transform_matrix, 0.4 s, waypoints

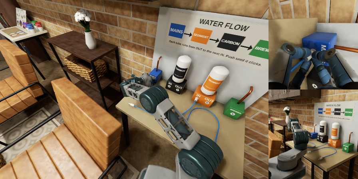R 695 405 54, 87 -16 -48, 19 -77 61, 10, tips 0 -21 155, 8 0 156, 0 8 157, -20 0 156. Base. Camera 10 201 657, 62 32 -72, 46 -89 0
matrix: 0.463 0.194 0.865 0.695 0.622 -0.766 -0.161 0.405 0.632 0.613 -0.475 0.054; gripper: 0.010; thumb: 0.000 -0.021 0.155; index: 0.008 0.000 0.156; middle: 0.000 0.008 0.157; ring: -0.020 0.000 0.156
base: 0.000 0.000 0.000

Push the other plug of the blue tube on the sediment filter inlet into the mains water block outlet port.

matrix: 0.462 0.186 0.867 0.710 0.618 -0.769 -0.164 0.397 0.636 0.612 -0.470 0.058; gripper: 0.000; thumb: 0.000 0.003 0.141; index: -0.029 0.000 0.125; middle: 0.000 -0.028 0.126; ring: 0.016 -0.001 0.130
